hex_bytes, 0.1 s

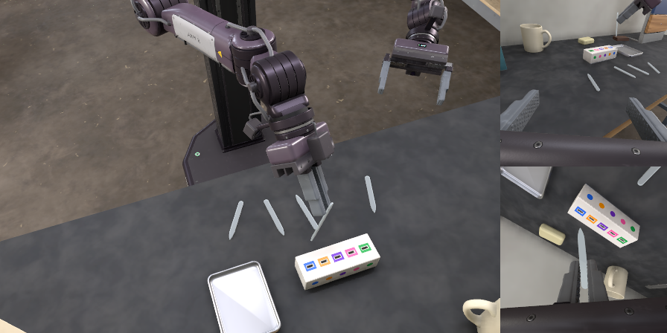R 78 544 329, 29 73 -62, 58 38 72, 9. L 306 601 635, -32 24 -91, -94 -1 33, 110. Camera 705, -5 80 60, 100 6 0

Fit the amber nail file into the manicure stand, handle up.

7FA7EB85783E8159CCFFF800800800800800800000
